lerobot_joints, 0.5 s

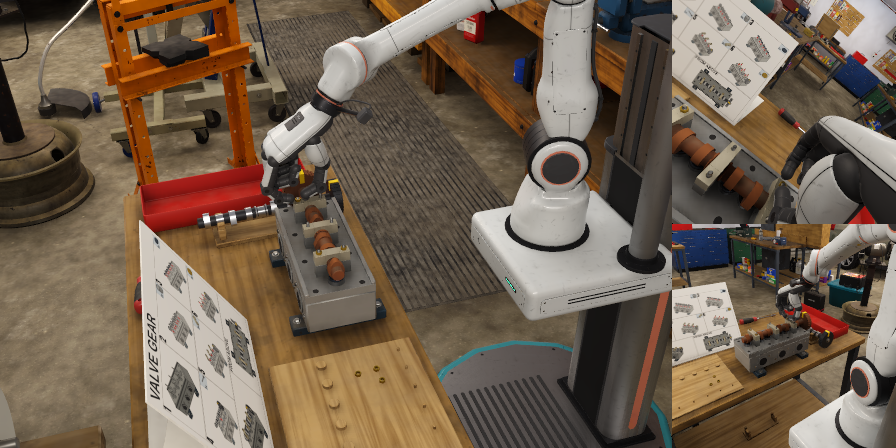R joints 19 -4 123 20 35 -53, 562 -98 151, -1 0 -100, 100 7 -1, 2, tips 24 50 155, 26 84 157, 9 62 103, -14 58 88, -30 56 81. Torso joints 472. Base. Camera 758 1172 958, -17 -81 -56, -97 24 -5
{"j1.pos": 19.2, "j2.pos": -3.7, "j3.pos": 122.6, "j4.pos": 19.6, "j5.pos": 34.8, "j6.pos": -53.0, "grip.pos": 1, "thumb_x.pos": 24.1, "thumb_y.pos": 49.5, "thumb_z.pos": 154.5, "index_x.pos": 25.7, "index_y.pos": 83.5, "index_z.pos": 156.5, "middle_x.pos": 8.9, "middle_y.pos": 61.6, "middle_z.pos": 102.8, "ring_x.pos": -14.0, "ring_y.pos": 58.1, "ring_z.pos": 88.2, "little_x.pos": -30.5, "little_y.pos": 56.0, "little_z.pos": 81.4, "t1.pos": 472.2, "forward.pos": 0.0, "left.pos": 0.0, "turn_left.pos": 0.0}

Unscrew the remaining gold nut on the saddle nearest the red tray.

{"j1.pos": 12.0, "j2.pos": -6.6, "j3.pos": 125.6, "j4.pos": -15.2, "j5.pos": 28.3, "j6.pos": 4.0, "grip.pos": 1, "thumb_x.pos": 24.5, "thumb_y.pos": 49.7, "thumb_z.pos": 154.5, "index_x.pos": 25.7, "index_y.pos": 82.9, "index_z.pos": 156.4, "middle_x.pos": 9.1, "middle_y.pos": 61.6, "middle_z.pos": 105.4, "ring_x.pos": -13.9, "ring_y.pos": 57.5, "ring_z.pos": 93.4, "little_x.pos": -30.5, "little_y.pos": 55.9, "little_z.pos": 84.2, "t1.pos": 472.2, "forward.pos": 0.0, "left.pos": 0.0, "turn_left.pos": 0.0}
